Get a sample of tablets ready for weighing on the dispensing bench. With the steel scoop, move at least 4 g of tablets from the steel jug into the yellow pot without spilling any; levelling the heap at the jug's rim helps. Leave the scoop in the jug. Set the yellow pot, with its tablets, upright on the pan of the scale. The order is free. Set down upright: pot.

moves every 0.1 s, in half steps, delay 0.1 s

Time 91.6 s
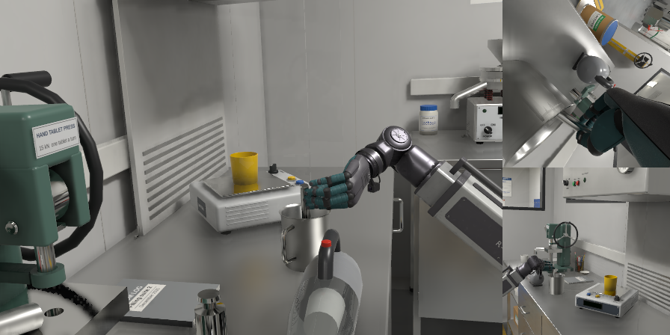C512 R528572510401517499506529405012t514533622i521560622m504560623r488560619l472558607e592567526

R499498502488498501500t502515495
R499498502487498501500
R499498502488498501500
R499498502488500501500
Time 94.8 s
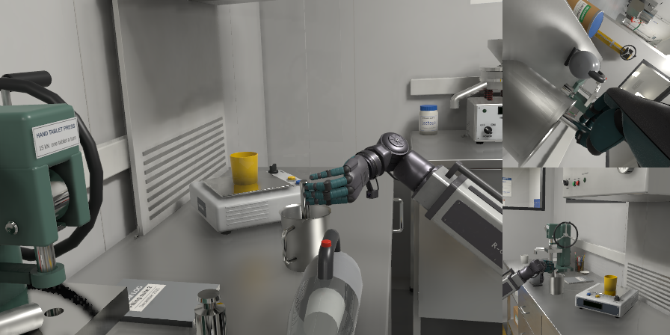C512 R528571513401514494508513401012t516533623i522560622m504560624r488560618l472556607e592571531

Rt502514495m500493497r500499500
Rt503519493i500493498m500492496r501498499
Rt502511497i500496499m500495498r500499500
Rt500501500i499500500m501500500r499500500
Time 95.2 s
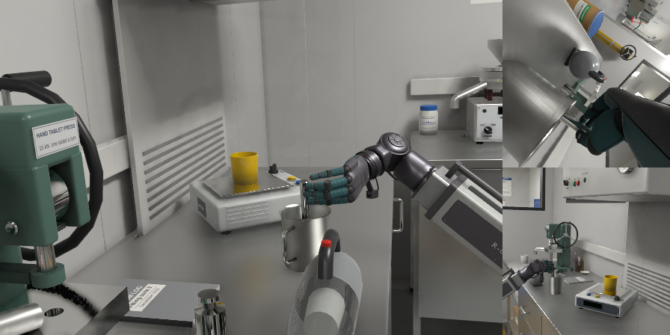C512 R528571513401514494508513401011t515534622i521560622m503560624r488560618l472556607e592571531

Rt500499500i500501500m500501500r500501500l500501500
Rt500499500i500501500m500501500r500501500
Ri500501500m500501500r500502500l500502500
Rt500499500i500502500m500501500r500502500l500502500
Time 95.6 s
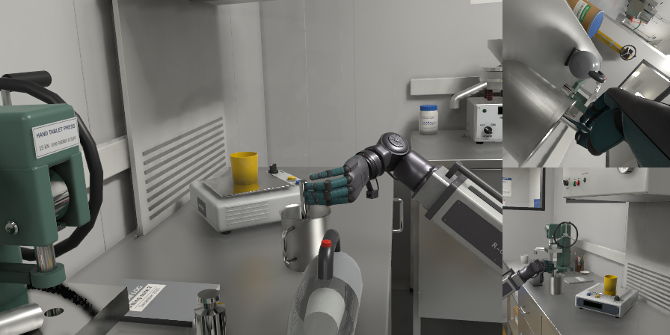C512 R528571513401514494508513401015t515532623i521561622m504562624r488561618l472557607e592571531

Rt500496499i500505500m500504500r500505500l500505500
Rt500494499i500507500m500507499r500507501l500507500
Rt500496499m500505499l500510500
Rt500498500i500503501l500509500
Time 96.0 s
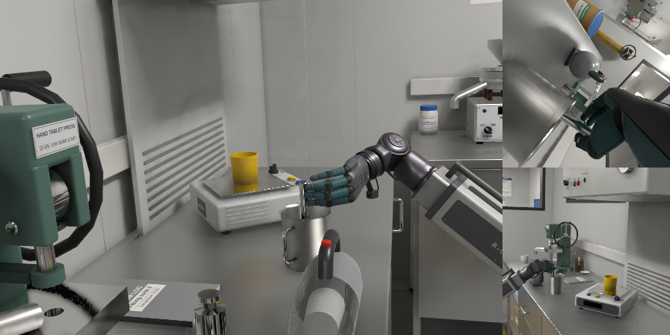C512 R528571513401514494508513401025t515528622i521567622m504568623r488568619l472563607e592571531

Rr500500501
R496500500i500499500r500499500
R493500501
hold
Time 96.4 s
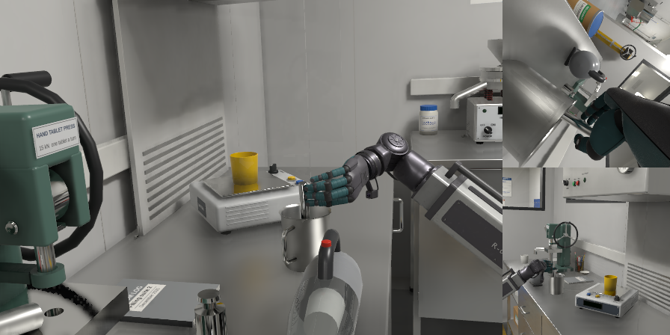C512 R528571513401514494508513401027t515527622i521568623m504569623r488568620l472570607e592571531

hold
hold
hold
hold
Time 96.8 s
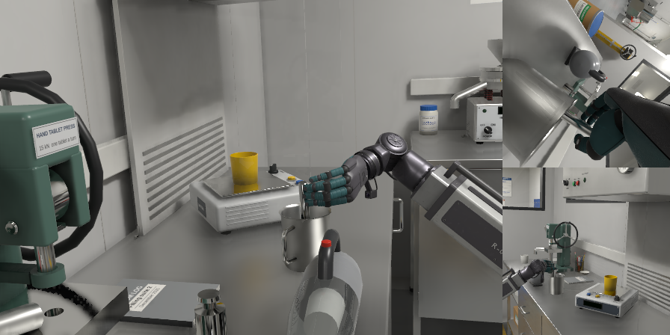C512 R527571513401514494508513401027t515527622i521568623m504569623r488568619l472570607e591571532

hold
hold
hold
hold
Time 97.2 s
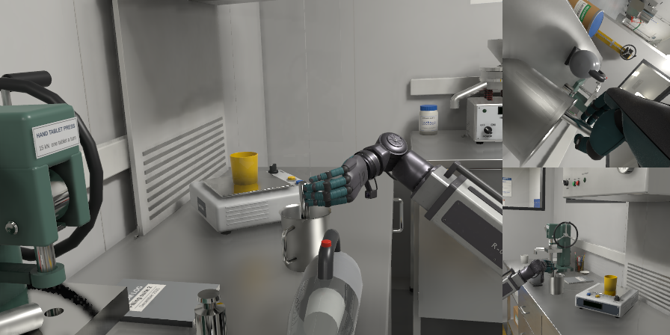C512 R527571513401514494508513401027t515527622i521568623m504569623r488568619l472570607e591571532

hold
hold
hold
hold
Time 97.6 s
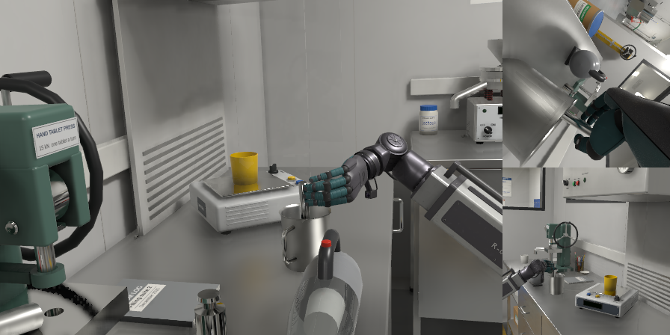C512 R527571513401514494508513401027t515527622i521568623m504569623r488568619l472570607e591571532

hold
hold
hold
hold
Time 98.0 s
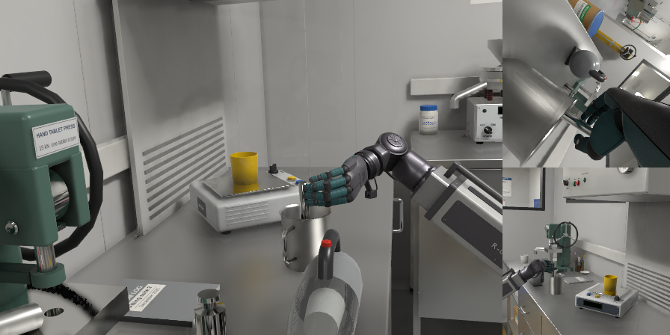C512 R527571513401514494508513401027t515527622i521568623m504569623r488568619l472570607e591571532

R497502497503500499500
R495502496504500500500
R495500496506498501500
R495500496507498499500
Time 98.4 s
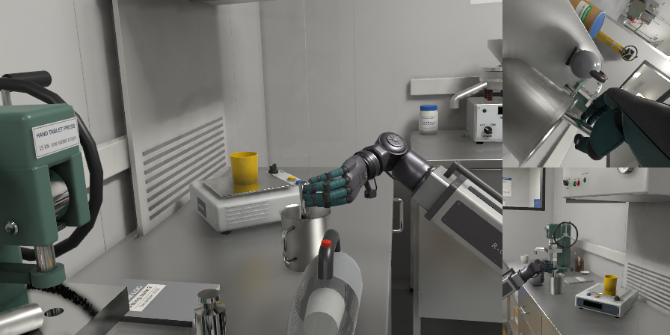C512 R527571512401514494508515401027t515527622i521568623m504569623r488568619l472570607e591571531

hold
hold
R498500499
Rt500504500i500498500m500496500r500497500l500495500
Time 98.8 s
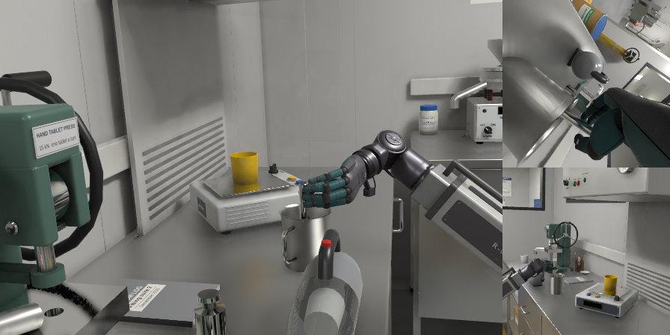C512 R527571512401515494509517402027t515527622i521568623m504569623r488568619l472570607e590570531

Rt500506500i500495500m500493500r500495500l500494500
Ri500492500r500495500l500494500
Rt500505500i500496500m500494500r500495500l500496500
Rt500502500i500497500m500495500r500495500l500496500
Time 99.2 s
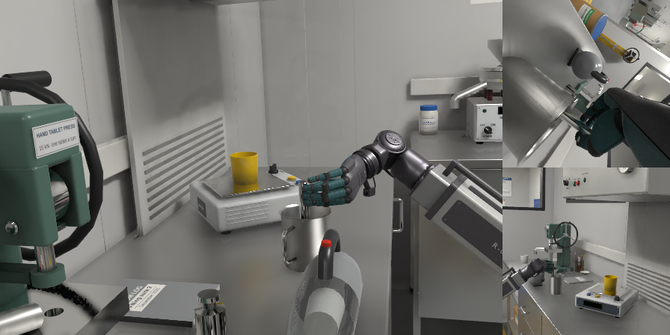C512 R527571512401515494509517402016t515531622i521562623m504562623r488563619l472564607e590570531

Rt500505498i500499500m500499499r500495500l500496500
Rt501514495i500495499m501497498
Rt503522491i500491498m501495497r500497499
Rt503522490i500490497r501495498
